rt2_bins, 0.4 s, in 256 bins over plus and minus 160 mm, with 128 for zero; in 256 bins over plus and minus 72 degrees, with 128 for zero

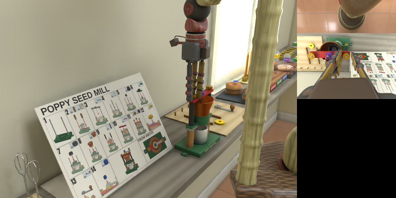R 326 289 230, 0 0 -100, -84 54 0, 32. Base. Camera -594 388 564, 93 5 -36, 5 -100 -1

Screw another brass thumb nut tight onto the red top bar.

0 128 128 128 128 128 170 192 128 128 128
